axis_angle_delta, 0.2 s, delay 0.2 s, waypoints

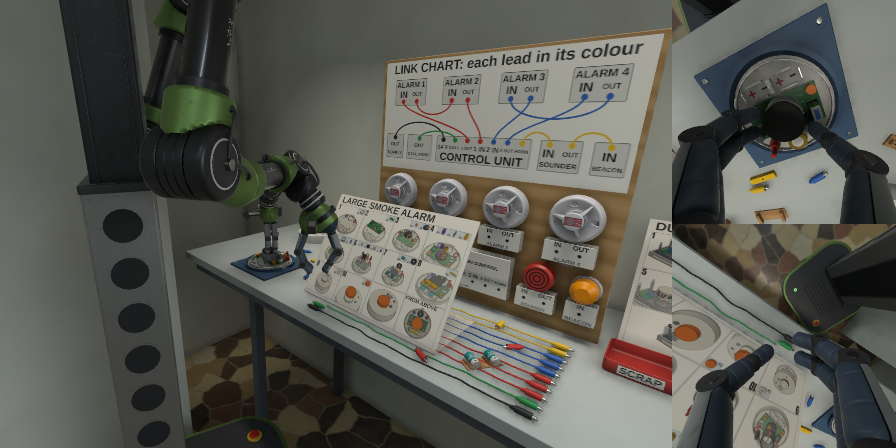R 267 -114 137, -4 -3 -100, -87 50 2, 21, tips 0 -20 145, 12 18 147, -12 18 146. L 267 269 67, -1 -2 -100, 18 98 -2, 52, tips 0 35 146, 12 -34 147, -12 -34 147. Base. Camera -72 -860 474, 44 85 -27, 89 -46 1

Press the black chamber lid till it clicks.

right position: 0.0 0.0 0.0; gripper: 2.1; thumb: 0.0 0.0 0.1; index: 0.0 0.0 0.0; middle: 0.0 0.0 0.0
left position: -0.6 -3.3 1.1; rotation: 0.73 0.01 -0.68 0.4; gripper: 5.3; index: 0.0 0.0 0.0; middle: 0.0 0.0 0.0
base: 0.0 0.0 0.0
